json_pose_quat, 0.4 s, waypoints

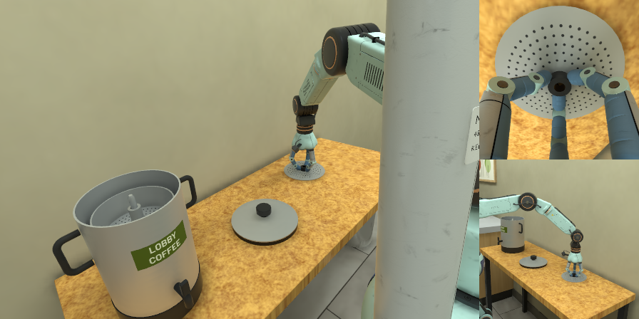R 614 -162 21, 0 0 -100, 100 9 0, 22, tips 0 -18 146, 17 10 146, -17 10 146. Base. Camera -166 373 521, 85 -29 -43, -36 -93 -9
{"arm": {"position": [0.614, -0.162, 0.021], "rotation": [0.002, 0.674, 0.738, -0.001], "gripper": 0.022, "thumb": [0.000, -0.018, 0.146], "index": [0.017, 0.010, 0.146], "middle": [-0.017, 0.010, 0.146]}, "base": [0.000, 0.000, 0.000]}

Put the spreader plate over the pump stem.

{"arm": {"position": [0.590, -0.115, 0.082], "rotation": [0.003, 0.649, 0.761, 0.000], "gripper": 0.007, "thumb": [0.000, -0.008, 0.141], "index": [0.003, 0.001, 0.139], "middle": [-0.004, 0.002, 0.139]}}
